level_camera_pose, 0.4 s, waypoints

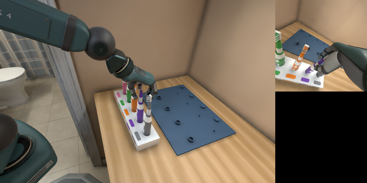R 19 312 383, -2 99 14, 99 0 13, 24, tips 15 27 125, 20 68 126, 4 65 126. Base. Camera 485, 1 61 79, 100 -2 0
R505578346498599514599500513024t500500500i500500500m500500500 B500500500

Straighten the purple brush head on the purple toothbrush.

R505577346498599514599500513035t500495500i501504500m500507500
